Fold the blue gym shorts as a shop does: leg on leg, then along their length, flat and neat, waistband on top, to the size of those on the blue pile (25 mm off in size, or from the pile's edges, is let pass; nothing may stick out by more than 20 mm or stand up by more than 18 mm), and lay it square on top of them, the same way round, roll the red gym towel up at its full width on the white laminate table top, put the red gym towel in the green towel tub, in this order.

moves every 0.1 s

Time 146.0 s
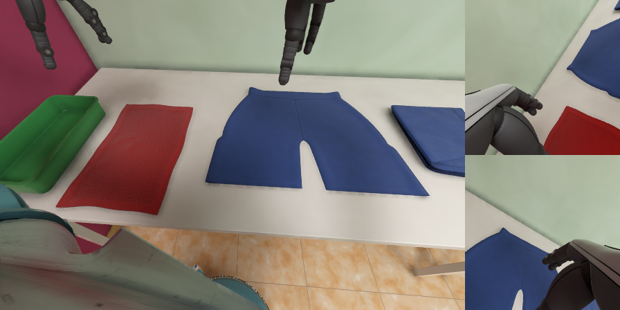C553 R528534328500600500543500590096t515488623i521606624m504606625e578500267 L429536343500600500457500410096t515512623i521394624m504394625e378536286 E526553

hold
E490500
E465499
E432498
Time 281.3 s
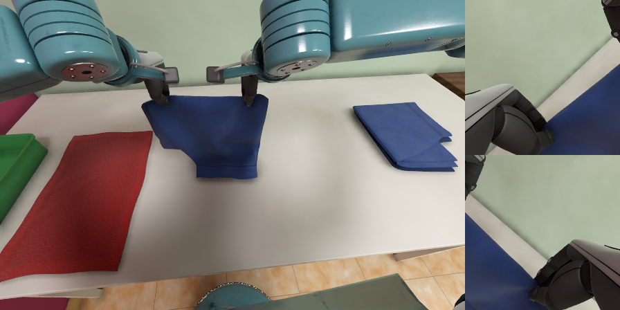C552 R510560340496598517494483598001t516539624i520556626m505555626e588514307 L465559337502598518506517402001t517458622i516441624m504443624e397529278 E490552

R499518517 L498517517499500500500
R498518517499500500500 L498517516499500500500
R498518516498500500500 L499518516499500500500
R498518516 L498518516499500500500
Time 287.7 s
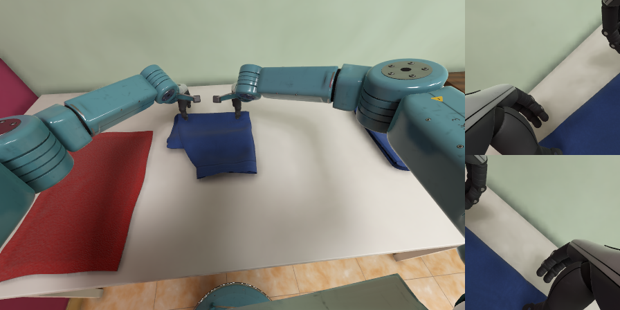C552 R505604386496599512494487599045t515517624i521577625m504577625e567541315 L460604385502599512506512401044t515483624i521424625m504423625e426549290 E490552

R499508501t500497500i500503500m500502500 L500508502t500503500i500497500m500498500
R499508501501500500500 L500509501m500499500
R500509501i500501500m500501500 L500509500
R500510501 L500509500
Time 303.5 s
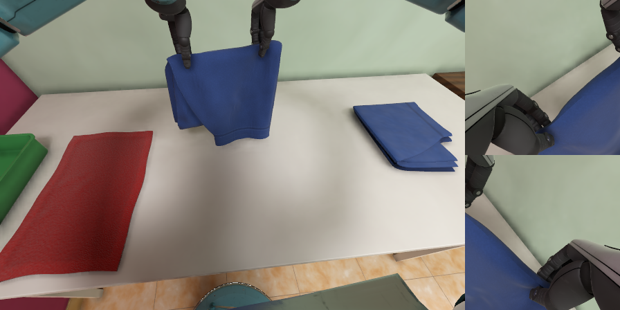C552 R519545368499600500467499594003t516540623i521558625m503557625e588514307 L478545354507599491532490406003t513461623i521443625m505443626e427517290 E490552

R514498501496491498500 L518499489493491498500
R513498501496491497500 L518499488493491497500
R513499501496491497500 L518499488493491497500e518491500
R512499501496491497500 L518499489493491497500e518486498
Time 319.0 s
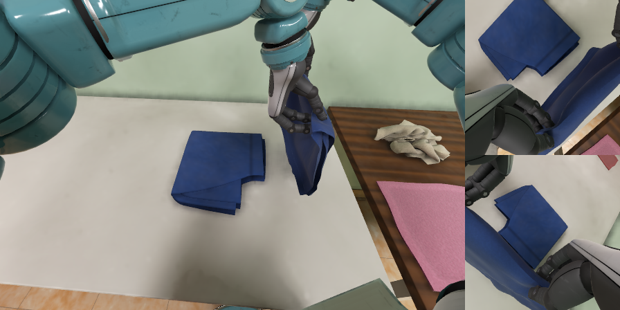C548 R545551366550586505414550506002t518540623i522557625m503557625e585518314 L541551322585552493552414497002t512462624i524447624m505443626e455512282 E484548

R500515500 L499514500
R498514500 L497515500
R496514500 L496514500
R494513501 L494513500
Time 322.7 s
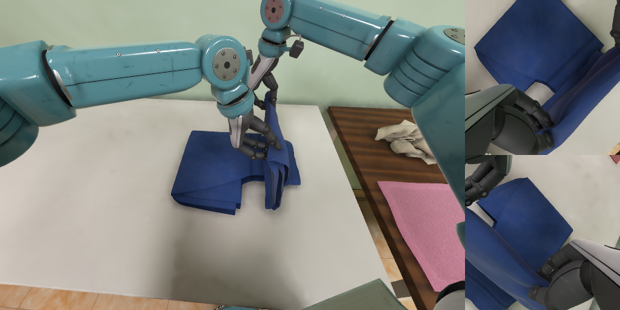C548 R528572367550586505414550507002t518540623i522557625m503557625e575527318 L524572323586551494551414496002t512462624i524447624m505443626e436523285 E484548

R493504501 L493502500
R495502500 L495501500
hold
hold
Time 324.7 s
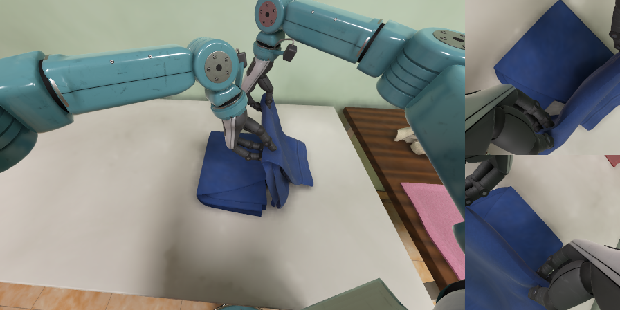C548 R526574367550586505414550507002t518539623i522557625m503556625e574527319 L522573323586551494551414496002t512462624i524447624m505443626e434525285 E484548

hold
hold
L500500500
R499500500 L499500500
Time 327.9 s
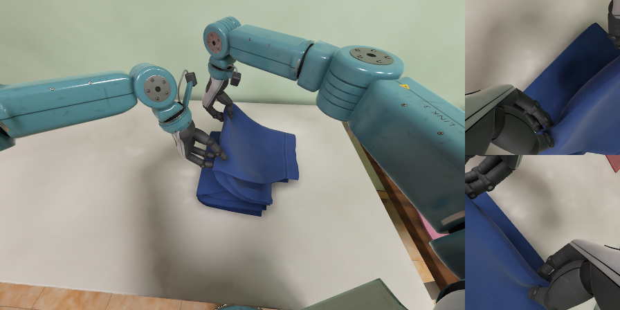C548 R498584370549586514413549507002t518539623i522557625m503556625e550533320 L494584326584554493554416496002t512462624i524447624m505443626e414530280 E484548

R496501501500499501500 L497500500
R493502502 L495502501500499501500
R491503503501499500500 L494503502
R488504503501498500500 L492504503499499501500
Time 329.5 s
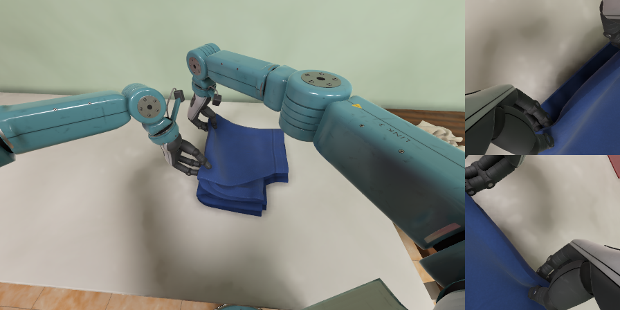C548 R484597372545587519411546504002t518540623i522557625m503556625e534540315 L483596328581559494559419499002t512462624i524447625m505443626e410536278 E484548

R499514499501500501500e502504501 L497512499501500502500
R499512499501500501500 L497512499
R499511499501500501500 L497510499501501501500
R499510499501500501500 L498508499
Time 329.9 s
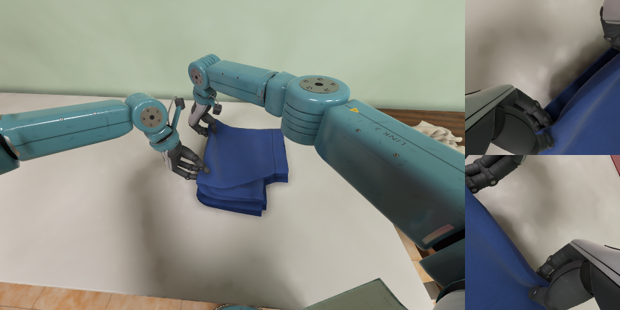C548 R484603372544587521410544505002t518540623i522557625m503556625e535542316 L482602328579561494561421497002t512462624i524447625m505443626e410538278 E484548

R500507499 L499505499500500501500
R501504500 L500503499
hold
hold
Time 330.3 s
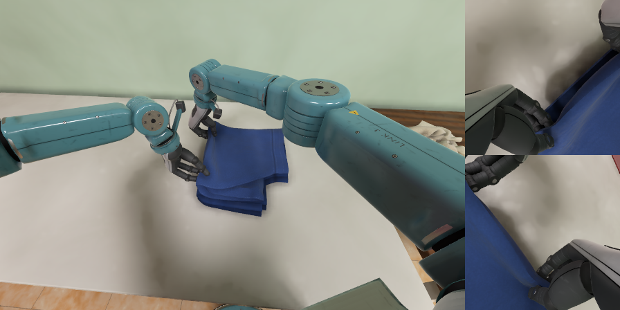C548 R484605372544587521410544505002t518540623i522557625m503556625e536543316 L481603328579562494562421497002t512462624i524447625m505443626e410538278 E484548

hold
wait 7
R503500500t501529487i497479491 L502499499t507470486i495518492
R505499500t500518493i498486495m501494497 L503498499t505480492i496511495m499508496
R505499500t498503499i497497499m501500499 L503498500t504496499i497500499m499501499
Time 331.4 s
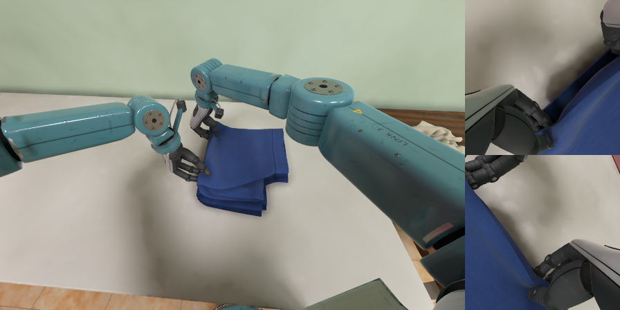C548 R485605372544587521410544505003t518539624i524557626m504557625e537543316 L482603328579562494562421497003t511462624i522446625m505443626e410538278 E484548

R503499500t496496501i496501500m501502500 L503498500t504503501i499496501m499499500
R503499500t497492501i498505500m501506500 L502498500t504507501i499492501m500495500
R503499500t498495500i498503499m500502499 L502498500t503504500i499496500m500498499
R502499500t499492499i498508499m500506499 L501498500t502508500i499491499m500493499
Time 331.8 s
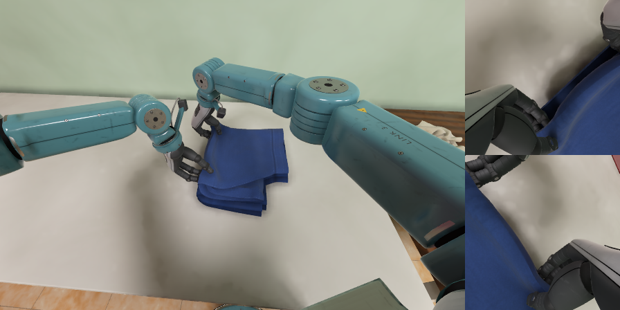C548 R486604372544587521410544505015t515532625i521561625m504561625e539543317 L483602328579562494562421497013t516467624i521439626m504439625e411538279 E484548

R500499500t500498499i499504499m500501500 L500498500t500502500i500498500m500498500
R500498500t500495500i500507500m500505501 L500498500t499506500i500495500m500494500
Ri501503500 L500498500t499503500i500498500m500497500e500495500
R499499500500501501500t500496501i501503501m500505500 L498498500t499505500i500496500m500495500
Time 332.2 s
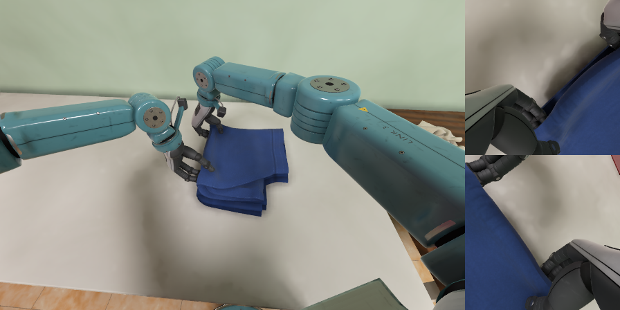C548 R486604372544587521410544505026t515527624i521568625m504567626e540543317 L483601328579562494562421497025t515473624i521433625m504433625e411537279 E484548

R496499500501501502500t500497500 L496498501t500502500i500498500m500498500
R493499500502500503500t500497500i500502500m500503500 L493499501t500504500i500497500m500497500
R492499500502500503500 L491499501t500502500
R492498501501501503500t501497500i500503500m500503500 L490498500t500504500i500497500m500497500
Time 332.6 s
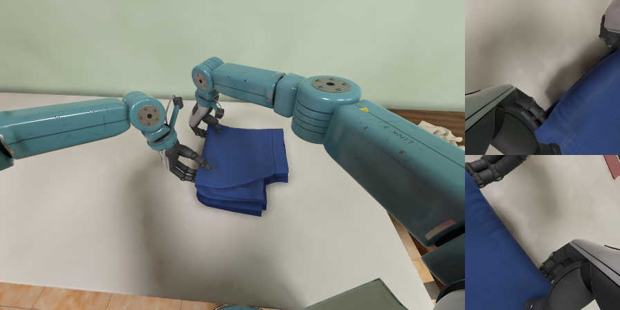C548 R483603372540589523409540507032t515523624i521570625m504570626e540543317 L480601328579562494562421497032t515476624i521430625m504430625e409536278 E484548

R491498501501501503500 L490498500t500502500
R492497500501500504500t500498500i500502500m500502500 L491497501501501501500t500502500i500498500m500498500
R493495499501500505500t500498500m500502500 L492496501501501502500t500502500i500498500m500498500
R494493500502501505500i500501500m500501500 L492494500501501502500
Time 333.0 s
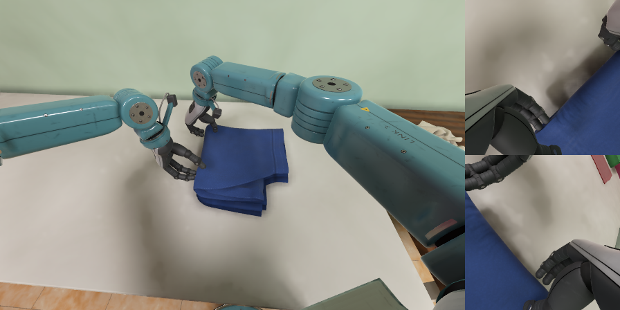C548 R480602372535591524406534508037t515521624i521573625m504573625e540543317 L476599328577563494563422496037t515479624i521427625m504427625e407535277 E484548

R493491499502501505500i500501500m500501500 L492493499502501502500t500502500
R493489498501501505500t500499500i500501500 L492492499502501503500
R493487498501501505500t500499500i500501500m500501500 L492492499501502503500i500499500m500499500
R494486499501501505500i500501500 L492491499501502502500
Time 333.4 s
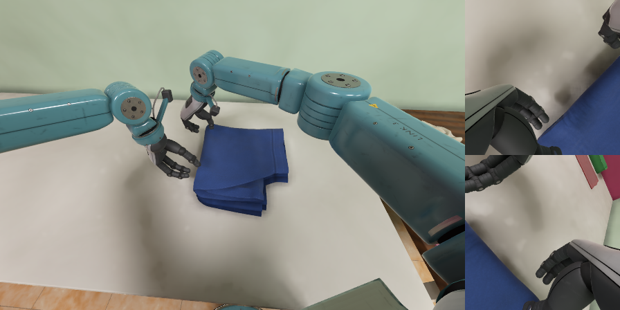C548 R477597371529592525404527510039t515520624i521574625m504574626e543542318 L473596328575566494565425493039t515480624i521426625m504426625e405533275 E484548

R494486498501501505500t500499500 L493490499502501502500
R496490498 L495493500
hold
hold
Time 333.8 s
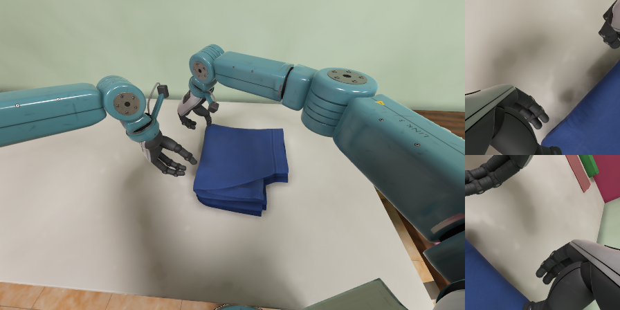C548 R475594371526593526403523511040t515519624i521574625m504574626e545540319 L471594328574567495567426491039t515480624i521426625m504426625e404531274 E484548

hold
R503500501500500501500t500499500i500501500m500501500 L498499499501502501500
R505500503t500498500i500502500m500502500 L496497498502504503500t500501500
R508501505500499502500e509498502 L493495497504506505500
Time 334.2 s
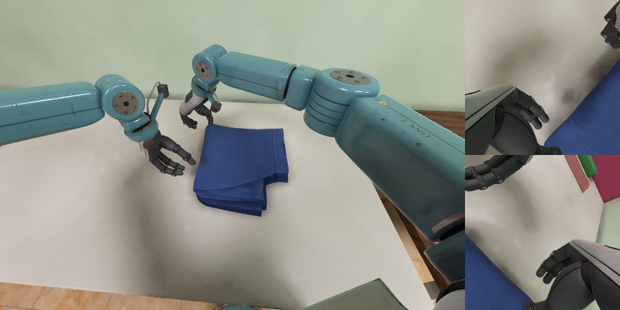C548 R476594372524594526403522511042t515518624i521575625m504576626e546540319 L470593327572569493568428487040t515481624i521426625m504426625e404530274 E484548

R510501505499499503500t500498500i500502500m500502500 L490493496505508506500i500499500m500499500
R513500507499500504500t500497500i500502500m500502500 L488492495506510507500
R514500507499500505500i500502500m500502500 L487491495507511508500t500501500i500499500m500499500e493486493
R515501507499499505500t500497500i500503500m500503500 L487491494508511509500e493484492
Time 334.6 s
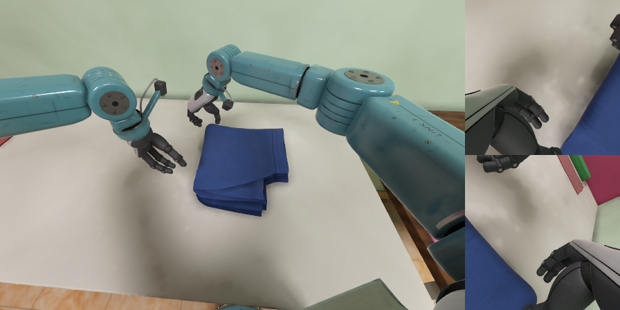C548 R482594374518595525402516510047t515516624i521578625m504578626e552541320 L464589325563577491572438470042t515481624i521425625m504425625e401525272 E484548

R514501507498499505500 L487491494508511509500i500499500m500499500
R512501506498499505500t500497500i500503500m500503500 L488492494508512508500
R511502506499500504500 L488494494508512508500t501501500i500499500
R510502505499500504500t500496500i500504500m500504500 L489494494508512509500
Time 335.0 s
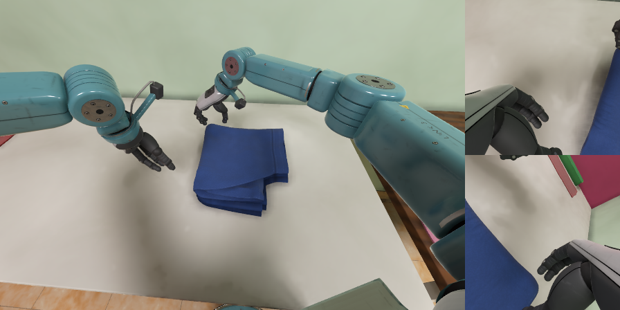C548 R487595377512597523401510509053t515513624i521581625m504581626e558543320 L458587322551586491572452450043t515482624i521424626m504424625e398521268 E484548

R509501504499499505500t501498500i500502500m500502500 L490495493508511509500t500502500i500499500m500499500
R508502504499499505500t501496500i500504500m500504500 L491496493508511509500t500501500
R507502503499500504500t500498500i500502500m500502500 L491497493507511509500t500501500
R505503502499500503500t500497500i500502500m500502500 L492497494507512508500
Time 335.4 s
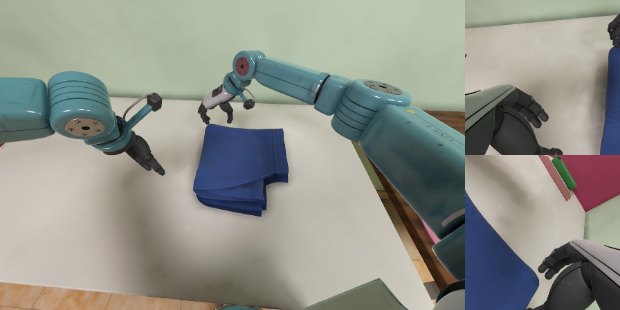C548 R490595378505598521400504508060t515509624i521585625m504585626e562545320 L454585319537593494568468434045t515483624i521423626m504423626e395518265 E484548

R504503502499500503500i500501500m500501500 L493499493508512508500t500501500i500499500m500499500
R503504502i500501500 L492499493508512509500
R503505501499500502500t500499500i500501500m500501500 L493499493508511509500t500501500i500499500e494493492
R503507501499500502500 L493499493508511508500e495492491
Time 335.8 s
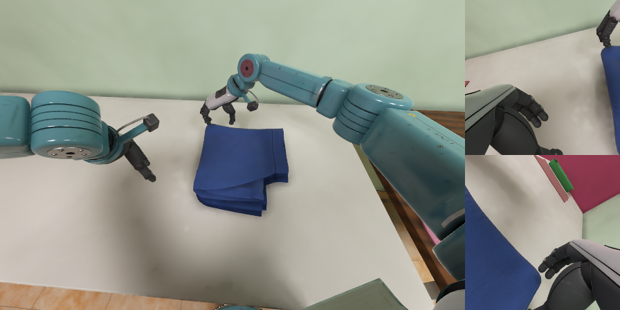C548 R491597379502598520400500508063t515508624i521586625m504586626e563547319 L450585317525597500558485420047t515484624i521422625m504422626e392516261 E484548

R503508501499500502500t500499500i500501500m500501500 L493499492508511508500t500501500i500499500m500499500e494495493
R502507501500500502500 L494499492507511509500e493499493
R502508501500500502500t500499500i500501500m500501500 L494500492507512509500t500501500e494499493
R502509501499500502500 L495500493508512509500
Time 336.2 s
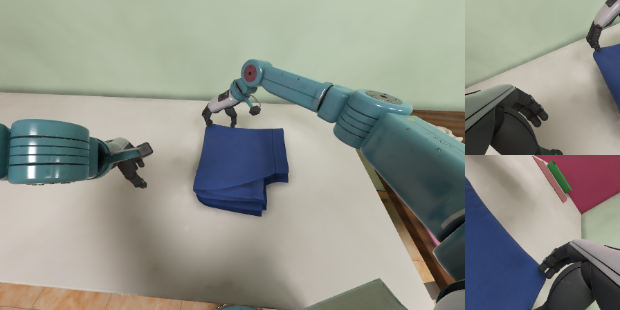C548 R492601379499598519400497508064t515507624i521586625m504587626e564550319 L447585314513599508544501410048t515485624i521422625m504421626e390514258 E484548

R502509500499500502500 L495499493508511508500t500501500i500499500
R501509500 L495500493507510507500
R501508501500500501500 L496500494506509507500
R500506500 L498500495504507505500
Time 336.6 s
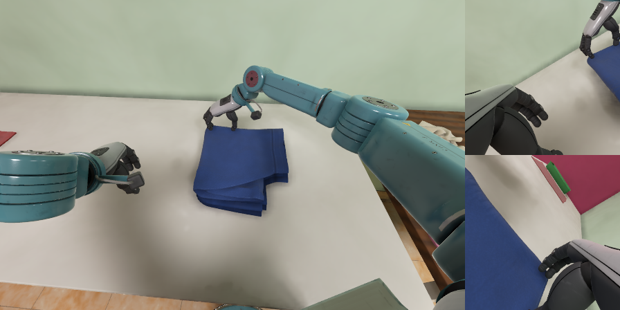C548 R492604380497598518400496508065t515507624i521587625m504587626e564552318 L445585311504599516530515406049t515485624i521421625m504421626e387515255 E484548

R500504500500500501500 L499500496503505504500
R500502500
hold
hold
R500501500i500501500
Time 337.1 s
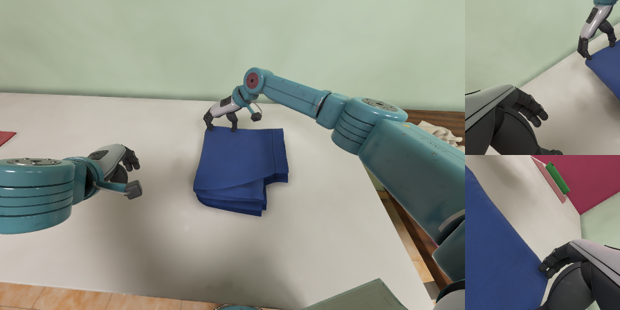C548 R492605380496598518400495508065t515507624i521587625m504587626e564553318 L445585311502598518527517405049t515485624i521421625m504421626e386515254 E484548

R500502500
R500502500
R500502501
R500502501i499500500
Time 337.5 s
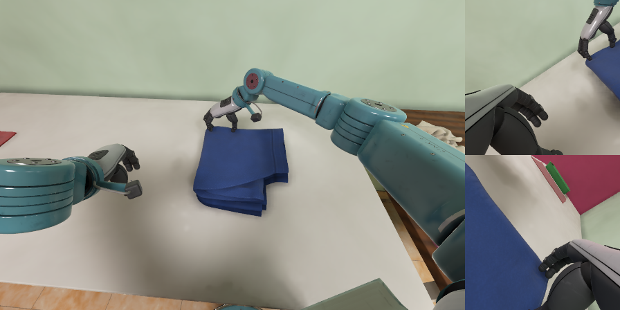C548 R492606380496598518400495508065t515507624i521587625m504587626e564553318 L445585311502598518527517405049t515485624i521421625m504421626e386515254 E484548

R500502500
R500503500
R501503500t500499500
R502502500
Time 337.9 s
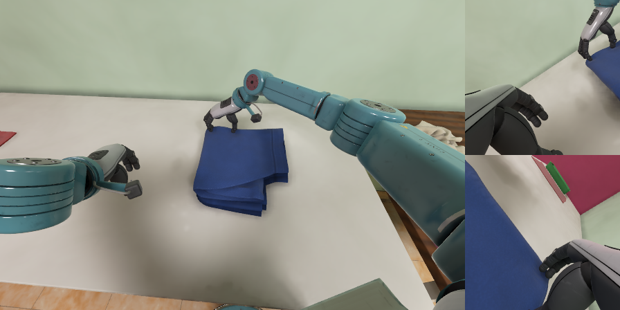C548 R492606380496598518400495508066t515507624i520587625m504587626e564554318 L445585311502598518527517405049t515485624i521421625m504421626e386515254 E484548

Ri501500500
R502502501
R502502500
R502502500
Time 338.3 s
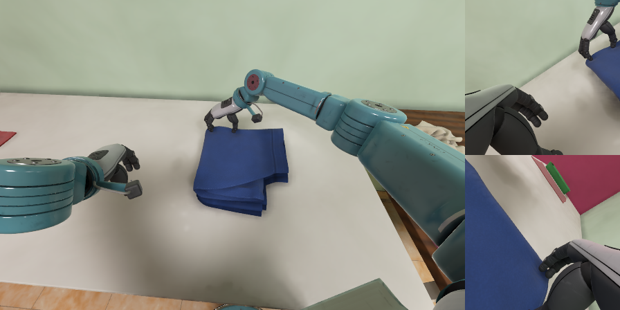C548 R493606380496598518400495508066t515507624i521588625m504587626e564554318 L445585311502598518527517405049t515485624i521421625m504421626e386515254 E484548

hold
R501503500
R501503500i500499500
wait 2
R501496500
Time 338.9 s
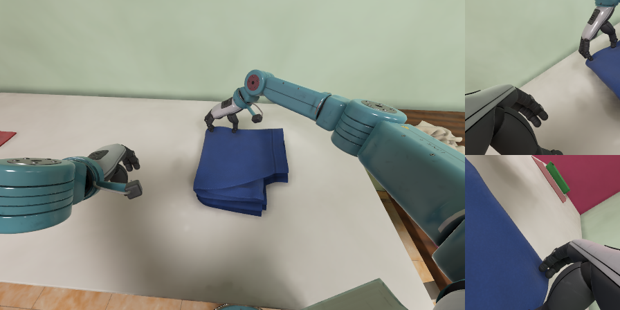C548 R493606380496598518400495508065t515507624i521587625m504587626e565554318 L445585311502598518527517405049t515485624i521421625m504421626e386515254 E484548

R503491500
R506486499499500500500
R508483499m500501500 L500500500
R513484499498499500500i500501500
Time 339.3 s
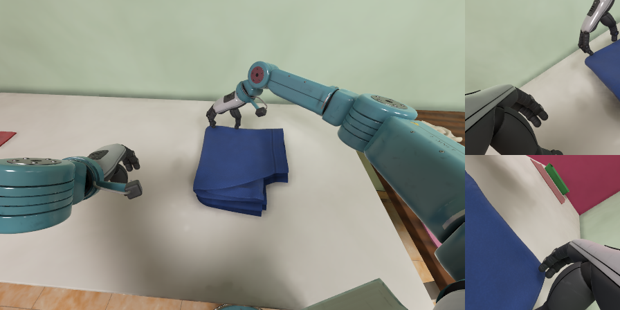C548 R496600379496598517400495508066t515506624i521587625m504587626e567551318 L445585311502598518527517405049t515485624i521421625m504421626e386515254 E484548

R519488499497499499500
R526492498496500498500
R531494498496500498500
R533496497495500498500
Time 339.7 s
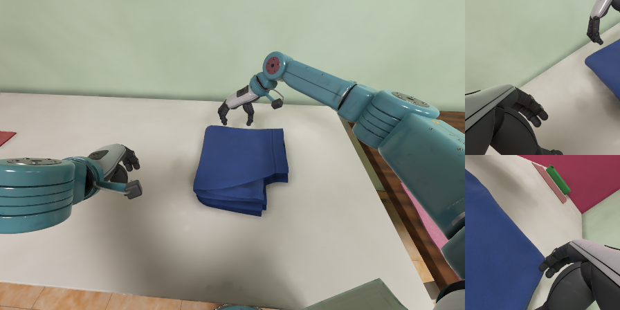C548 R507597378499599512400498507067t515506624i521588625m504588626e574550318 L445585311502598518527517405049t515485624i521421625m504421626e386515254 E484548

R533498497496500498500t500499500i500501500m500501500
R532499498497500498500
R531501498e520497495
R529504498t500499500e520498494
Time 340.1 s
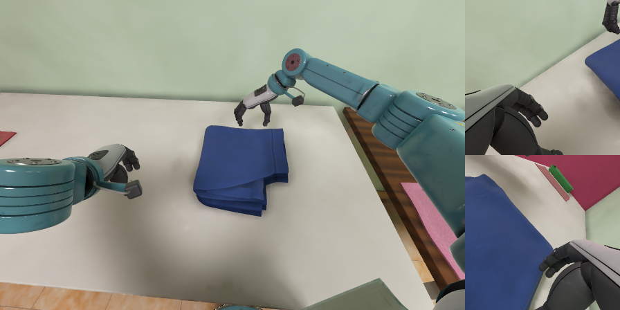C548 R521597377501600508400500508068t515505624i521589625m504588625e583549316 L445585311502598518527517405049t515485624i521421625m504421626e386515254 E484548

R528506498m500501500
R526507498
R523507498
R518506499
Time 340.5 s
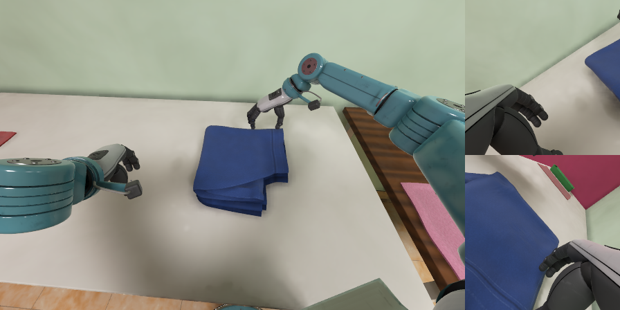C548 R531600376501600508400500508069t515505624i521589625m504589625e590550313 L445585311502598518527517405049t515485624i521421625m504421626e386515254 E484548

R512505499
R506503500
R502501500
hold
hold
